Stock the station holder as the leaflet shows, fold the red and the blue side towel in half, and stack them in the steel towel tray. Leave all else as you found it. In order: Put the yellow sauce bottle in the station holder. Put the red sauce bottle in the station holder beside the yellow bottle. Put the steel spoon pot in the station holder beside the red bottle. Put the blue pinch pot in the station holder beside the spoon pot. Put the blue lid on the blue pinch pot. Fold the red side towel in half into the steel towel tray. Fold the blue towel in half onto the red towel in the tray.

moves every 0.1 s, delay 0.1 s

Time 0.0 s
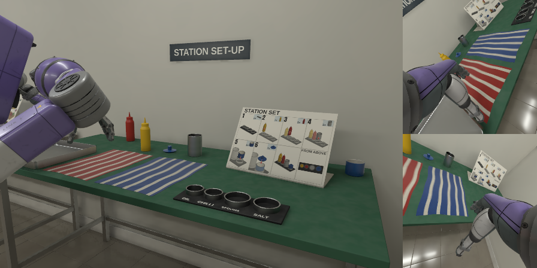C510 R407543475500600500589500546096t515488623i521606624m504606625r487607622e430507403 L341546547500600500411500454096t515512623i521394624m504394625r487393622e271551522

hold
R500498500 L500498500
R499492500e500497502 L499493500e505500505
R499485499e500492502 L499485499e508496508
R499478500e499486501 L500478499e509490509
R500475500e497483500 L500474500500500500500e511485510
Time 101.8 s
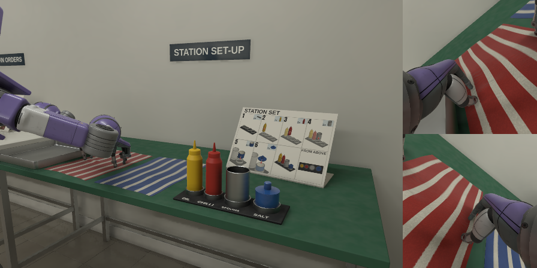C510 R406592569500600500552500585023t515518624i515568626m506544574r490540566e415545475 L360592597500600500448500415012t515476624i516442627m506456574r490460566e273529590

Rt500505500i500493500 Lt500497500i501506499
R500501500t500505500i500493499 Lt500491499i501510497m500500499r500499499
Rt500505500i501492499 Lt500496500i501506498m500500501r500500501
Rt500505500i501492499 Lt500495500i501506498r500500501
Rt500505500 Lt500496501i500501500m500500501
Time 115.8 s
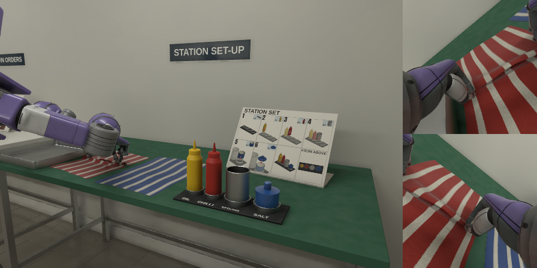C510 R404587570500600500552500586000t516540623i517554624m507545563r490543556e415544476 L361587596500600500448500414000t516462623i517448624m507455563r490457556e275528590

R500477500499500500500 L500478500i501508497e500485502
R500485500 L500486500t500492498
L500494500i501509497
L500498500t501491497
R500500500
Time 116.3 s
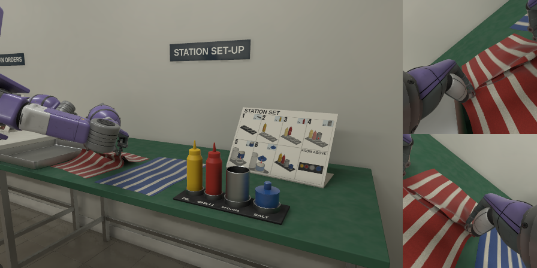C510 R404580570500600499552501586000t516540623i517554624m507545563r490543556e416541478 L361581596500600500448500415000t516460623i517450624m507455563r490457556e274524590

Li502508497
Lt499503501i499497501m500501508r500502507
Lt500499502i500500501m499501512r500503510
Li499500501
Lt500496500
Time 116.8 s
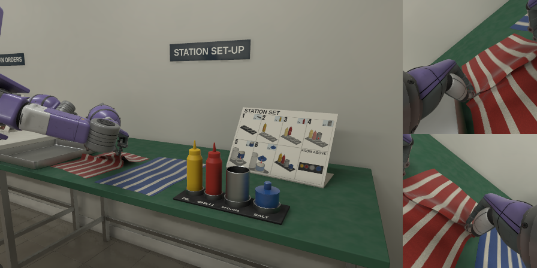C510 R404580570500600499552501586000t516540623i517554624m507545563r490543556e416541478 L361581596500600500448500415000t515461625i517448626m506457573r490460565e274524590

Lt500496499i500504499m500500501
R500501500 L500501500t501491497i502510497m500500498r500499498
R500504500 L500504500t500494498i501506498m501500497r500500497
R500505500 L500505500m500500497r500500497
Lm500500497r500500497
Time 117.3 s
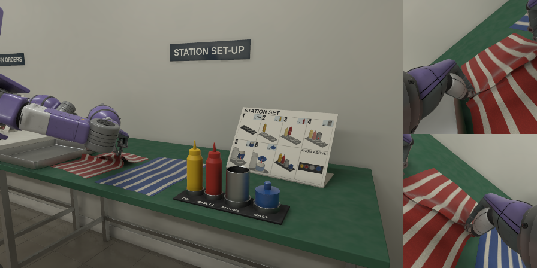C510 R404581570500600499552501586000t516540623i517554624m507545563r490543556e416542477 L361582596500600500448500415000t515460625i517449626m506456572r490460563e274524590

Lm500500497
R500500500 Lt501495498r500499498
Rt500506498i500494497m500500501r500500501 Lt501498499i501502499r500499500
Rt500496500i499503500m500498503r500498504 Lt500506500i499493501m500500502r500500502
Rt499486501i498514501m500498508r500498508 Lt500516500i498480501m500500505r500501504
Rt500482502i499517502m500499509r500500507 Lt500518500i498478501m500500505r500501504
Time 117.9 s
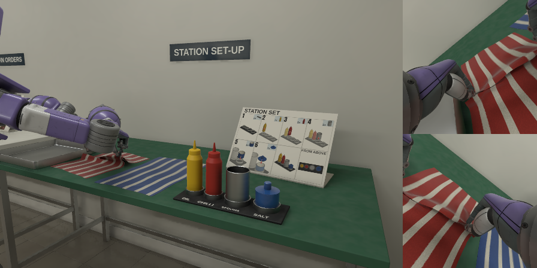C510 R404582570500600499552501586000t515538623i516556624m507544565r490542559e416542477 L361582596500600500448500415000t515463624i516445626m506456570r490459562e274524590

Ri499513501r500499506 Li499486499m500500502
Rm500501503 Lm500500501
Rm500501502 Lr500500501
hold
hold
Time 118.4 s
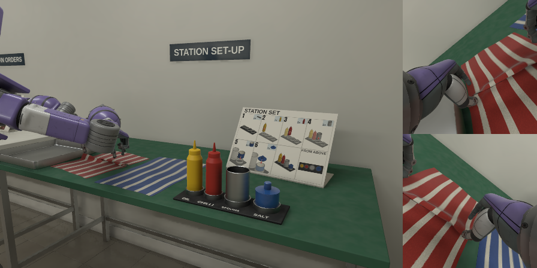C510 R404582570500600499552501586021t515522624i515572625m507544574r490540566e416542477 L361582596500600500448500415021t515478624i515427625m506456574r490460566e274524590

hold
Lt500499500
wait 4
L500500499
hold
hold
hold
R501497502 L501496502
R503494505t500504500i500498500 L503493506t500498500i500502500
R509495515501500500500t500506500i500495500 L508493516t500496500i500504500
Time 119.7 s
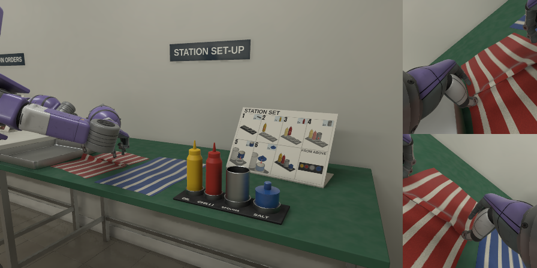C510 R405580570500600499552501586020t515522625i515571625m507544574r490540566e416541478 L362581596500600500448500415021t515478624i515428625m506456574r490460566e275524590

R515498526t500506500 L514497527t500496500i500504500
R521500537t500505500i500495500 L521500537t500496500i500504500
R524500543t500504499i500496499 L524501544t500496500i500504500e524499495
R525500544t500511497i501489497m500500498r500500498 L525501544t500498500e528500492
R524502542t500502500i500498500m499500500r499500500 L524502543t501488497i502513497m500500498r500500498e530501490
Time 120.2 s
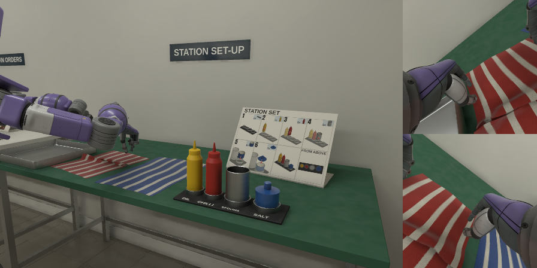C510 R415580588499600499552501586006t515532623i516562624m507544574r490540566e412541493 L373580614499600499448499415012t515472624i515434626m506456574r490460566e285524588

R517512531t501506499i501494499m500500498r500500499 L517513530t500499500i500502500m499500500r500500499
R510525519t499494502i499505502m500500501r500500501 L510524519t501491498i501508498m500500499r500500498
R505527508i499504501 L504526508t499505501i498495501m500500501r500500501
R502524502t499495501 L502524503
R500517500t500498500 L500516501
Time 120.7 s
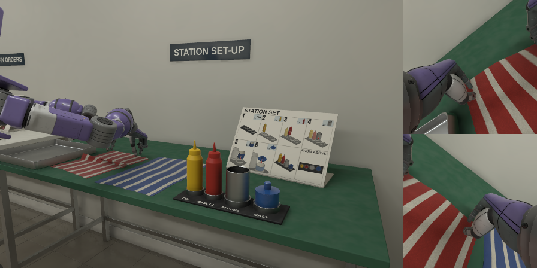C510 R421590597500600500552500586009t515530625i515564625m506544574r490540566e407544501 L378590623500600500448500415007t515469624i515437625m506456574r490460566e293529583

R500511501 L500511500t500502501
R502505503 L502505503
R504503506 L504503507
R506503510 L506503511
R507503513t501504499 L507503513
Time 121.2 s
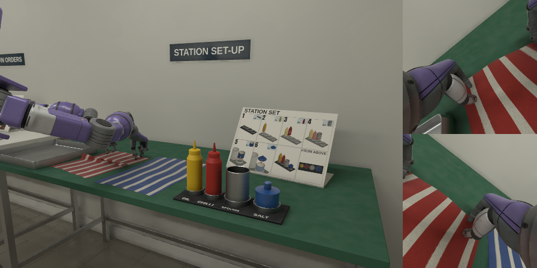C510 R422592599500600500552500586015t514524625i515564625m506544574r490540566e406545503 L379592625500600500448500415014t514475625i515436625m506456574r490460566e296531581

R508503513 L507503513t501494499
R509503514t502509498 L508503514t501493499
R508503513t502509498 L507503514t501492499
R507503513t501510499 L507503513t501492499
R507503512t500506499i500498499 L507503512t502492498i500498501
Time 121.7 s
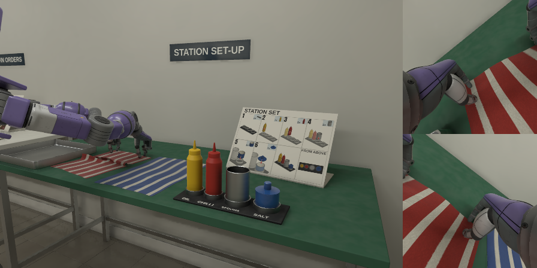C510 R426592605500600500552500586011t515527624i515563625m506544574r490540566e402543511 L383592631500600499448499415012t515473625i515437625m506456574r490460566e305532576

R506502510t500508498i501493498m500500498r500500498 L506503510
R504503506t501509498i501492498m500500497r500500497 L503503507t501494498
Rt501509498i501495499m500500497r500500497 Li499495501
Rt500498501i499507502m500500502r500500502 Lt499502501i498493502
Rt500496501m500500502 Lt499504501i498492502
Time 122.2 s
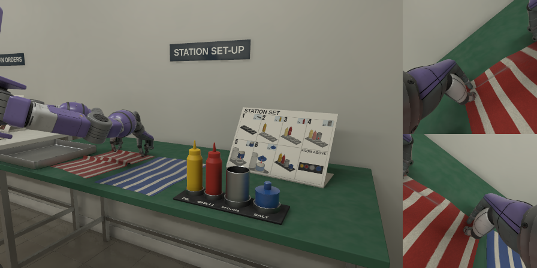C510 R427592608500600500552500586003t515533623i516558624m507544572r490540564e400542514 L385592634500600500448500415003t516467623i516441624m506456574r490460566e311531571

Rt500495501 Lt499504501i498491502
R501499501t500495501i499505501m500500501 L500499501i498490502
R501494501i499506501 L500495501t499503501i498489502
Rt500495501i499506501 L500495501t500502500i499491501
R500496500t500500501i500501500 Lt500501500i500499500
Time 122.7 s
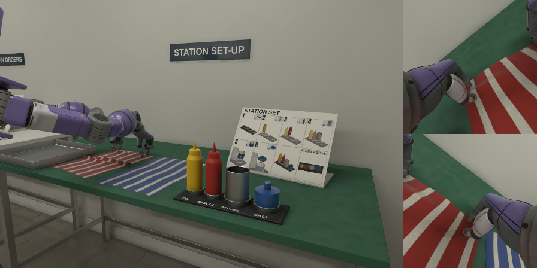C510 R428591608500600500552500586012t515527625i515565625m507544574r490540566e400541514 L385591634500600500448500415013t515471625i514430627m506456574r490460566e310531572

Rt500502500 Lt500499500i500504499
Ri500499500 Li500505499
R500500500
R500496500 L500496500i500502500
R500490500 L500490500
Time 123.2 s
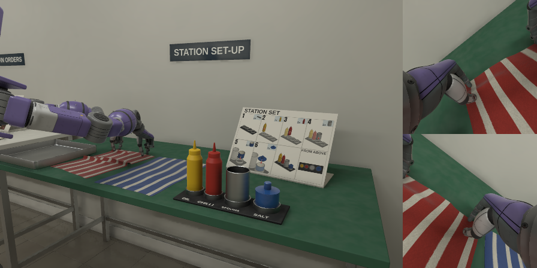C510 R427590608500600500552500586010t515529625i515565625m507544574r490540566e400541513 L385590634500600500448500415010t515470625i515435626m506456574r490460566e310530572

R499480498 L499480498
R498472494t500499500i500501500 L497472495t500501500
R494471485t500493500i500507500 L491470487t500507500i500494500
R489475475t500487500i500512500 L485475477t500512500i500488500
R484479466t500484500i500516500 L479478469t500516500i500484500
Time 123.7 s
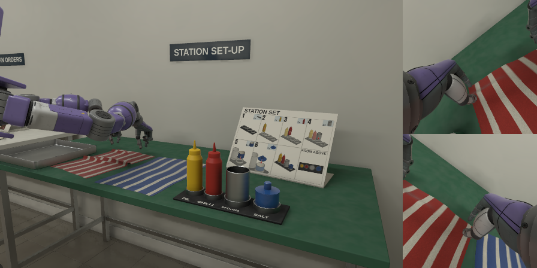C510 R425578602500600500552500586020t515523625i515571626m507544574r490540566e406539507 L381578629500600500448500414019t515477625i515430626m506456574r490460566e297525582

R481479460t500485500i500514500 L475480463t500515500i500485500e456486519
R479480455 L472479458e458485516
R479479454e519494462 L471479457i500496499e463486512
R479480453 L471480457e469489508
R479478453 L471478457e471488506
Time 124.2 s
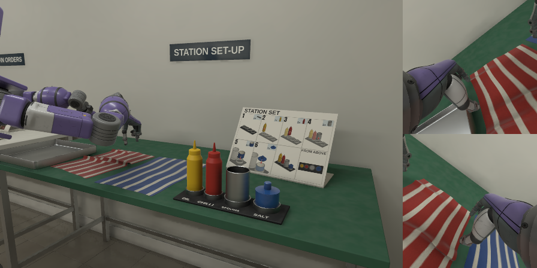C510 R414567581501600501552499585041t515508625i515585626m507544574r490540566e415537487 L367567609501600501448501414041t515491625i515415625m506456574r490460566e277518590

R478480453 L471480457e475488504
R478479453 L471479457e480488502
R479479455 L473479459e484489501
R482483460 L476482463e486490501
R486487468 L481487471e492491500
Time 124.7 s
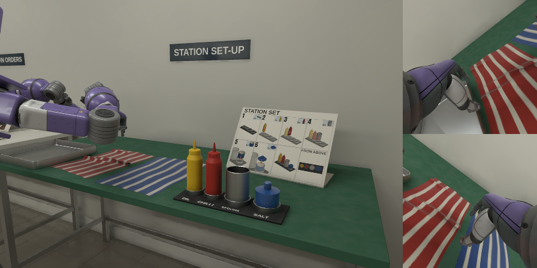C510 R402557558501600501552499586042t515508625i515585626m507544574r490540566e419532471 L352557589501600501448501414041t515492625i515415625m506456574r490460566e267513592

R491490479 L488490481
R494495488 L493495489
R497498495 L497498495
hold
hold
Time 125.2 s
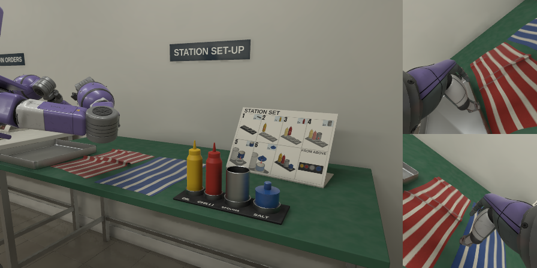C510 R399554552500600500552500586042t515508625i515585626m507544574r490540566e420530467 L348554583500600500448500414041t515492625i515415625m506456574r490460566e265511592

R497504498498500501500t500501500i500499500 L500504498499500501500t500498500i500503501
R494508494497500502500t500506500i500493500 L498508494497500502500t500493500i500508501
R487516488495500503500t500511500i500488500 L495516488494500503500t500488500i500512500
R481524483492500504500t500510500i500488500 L492523483492500504500i500511500
R475531477489500506500t500509500i500488500 L489532478490500506500t500491500i500512500
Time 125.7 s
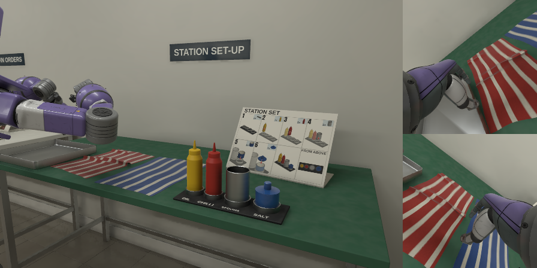C510 R394560547496600493552508585027t515517625i515574626m507544574r490540566e420532467 L346560578496600493448492415025t515481625i515426626m506456574r490460566e265514592

R472535474488500507500t500509500i500494500 L488536475488500507500t500491500i500506500e502516500
R470538472487500507500t500510500i500494500 L488538473487500507500t500494500i500504500
R471538474488500507500t500504499i500494499 L488537474488500507500t501491498i501512497m500500499r500500499
R477538479490500506500t501514496i502482495m500500498r500500498 L490539479490500506500t500498500i500503500m500500501r500500501
R484538485493500504500t500503499i500497499m500499500r501500500 L493538486493500504500t500496499i500504499m500500501r500499500
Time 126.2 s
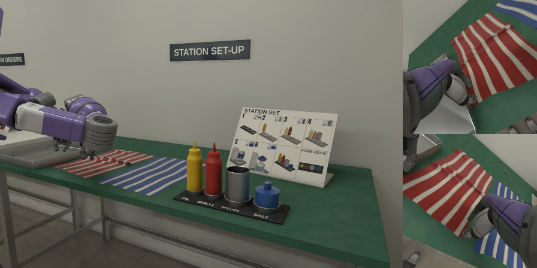C510 R379579534484595474549531581007t515530624i516560624m507544574r490540566e418539466 L339579565484595474451469419008t515471624i516439625m506457574r490460566e266524591

R492534492t501511498i501493498m500499498r500500498 L496534493t501488497i502510497m500500498r500499498
R497527498t500495502i499509503m500500501r500500501 L498527497t500500501i500498500m500500499r500500499e500512498
R500518500500500500500i499507502 L500518500500500500500t500504501m500500501r500501501
R500512500 L501511501
Rt499498500 L500506500i499497501m500500501
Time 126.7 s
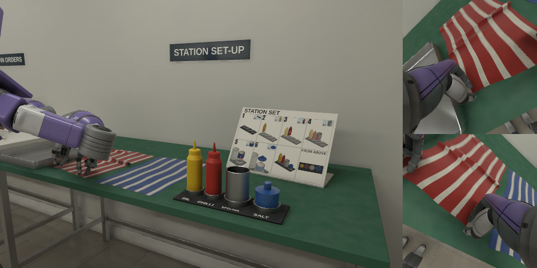C510 R377591532482594471549534580008t515530624i516562625m507544574r490540566e416544464 L338591563482594471451466420008t515470624i516438625m506457575r490460566e266531591

hold
Ri499504501 Li499497501
Li499496501
Ri499505501
R500502497 L498502496i499495501
R499502494i499506501e501495496 L496502492i499494501
R498502491 L495503488i499495501
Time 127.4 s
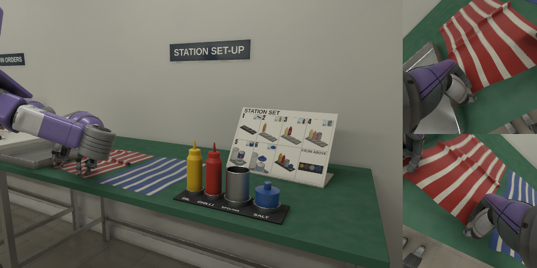C510 R377591532482594471549533581009t515529624i515563625m507544574r490540566e416543463 L338591563483594471451467419010t515471624i515435625m506456575r490460566e266531591

R498503489i499505501 L494504486
R498504488i499503501 L493505484
R498505486i499501501 L493506482i501505500
R498505485i499499501 L492508481i501509499
R498506485497500501500i499497500 L492508481i502512499
